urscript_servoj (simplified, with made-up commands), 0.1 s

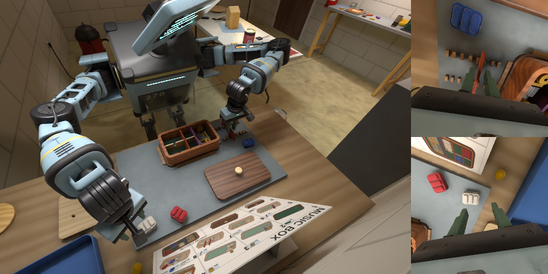R joints 134 26 -102 51 -76 94 -10, 665 -277 119, -2 0 -100, 56 -83 -1, 54. L joints 142 50 -109 126 100 -81 73, 414 207 58, 0 1 -100, 0 -100 -1, 22. Torso joints 361. Base. Camera 880 -180 681, -57 31 -76, 45 89 3
right: servoj([2.3473, 0.4590, -1.7863, 0.8893, -1.3304, 1.6450, -0.1757])
right: rq_move(131)
left: servoj([2.4837, 0.8661, -1.8997, 2.1911, 1.7528, -1.4126, 1.2704])
left: rq_move(203)
set_torso([0.361])
set_base([0.000, 0.000, 0.0000])

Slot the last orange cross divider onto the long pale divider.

left: servoj([2.4562, 0.8662, -1.9114, 2.1955, 1.7187, -1.3931, 1.2780])
